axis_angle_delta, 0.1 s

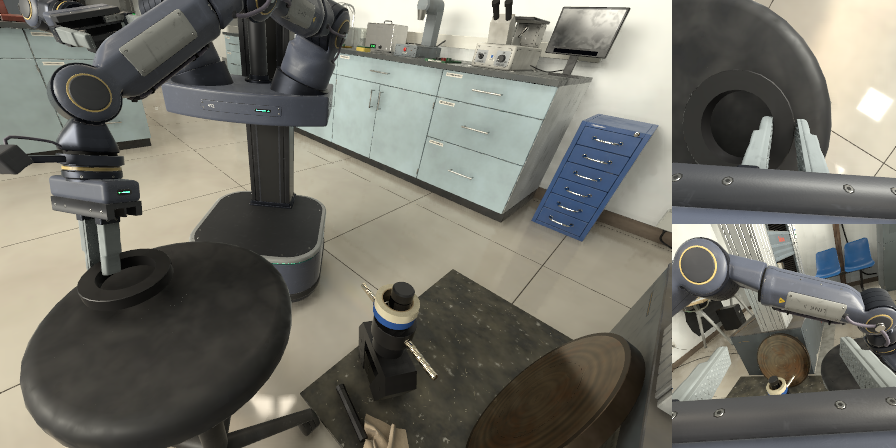R 392 -130 868, 44 90 -7, 87 -44 -21, 110. L 688 -47 597, 35 3 -94, -31 -94 -15, 22. Camera 1002 274 900, -84 1 -54, -4 100 8

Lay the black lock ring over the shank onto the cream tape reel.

right position: 0.0 0.0 0.0; rotation: -0.64 -0.74 -0.18 0.1
left position: 0.0 0.0 2.9; rotation: 0.84 -0.52 -0.18 0.6; gripper: 0.0
